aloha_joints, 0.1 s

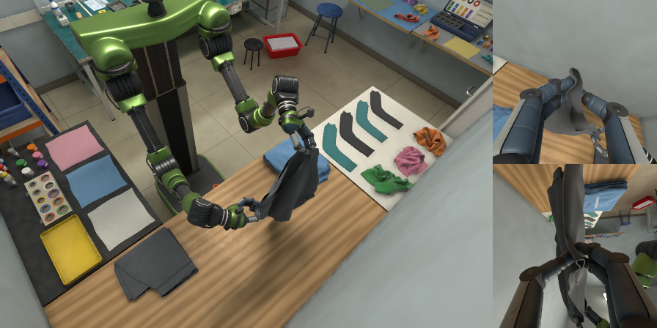R joints 5 38 84 50 -71 -153, 731 -76 1207, 3 89 -45, -100 2 -2, 0, tips 0 -6 141, 12 8 145, -12 7 144. L joints -6 52 109 30 -87 117, 751 110 1437, 83 2 -55, 22 -93 29, 0, tips 0 3 141, 12 -9 145, -12 -9 145. Torso joints 687. Base. Camera 982 -423 2160, -37 39 -84, 65 76 7
[-0.107, 0.912, 1.901, 0.518, -1.520, 2.037, 0.00, 0.000, 0.003, 0.141, 0.012, -0.009, 0.145, -0.012, -0.009, 0.145, 0.092, 0.668, 1.468, 0.878, -1.235, -2.667, 0.00, 0.000, -0.006, 0.141, 0.012, 0.008, 0.145, -0.012, 0.007, 0.144, 0.687, 0.000, 0.000, 0.000]

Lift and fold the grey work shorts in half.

[-0.110, 0.893, 1.897, 0.464, -1.475, 2.099, 0.00, 0.000, -0.010, 0.134, 0.012, 0.005, 0.139, -0.012, 0.004, 0.138, 0.094, 0.674, 1.519, 0.788, -1.234, -2.668, 0.00, 0.000, 0.009, 0.133, 0.012, -0.005, 0.139, -0.012, -0.005, 0.139, 0.687, 0.000, 0.000, 0.000]
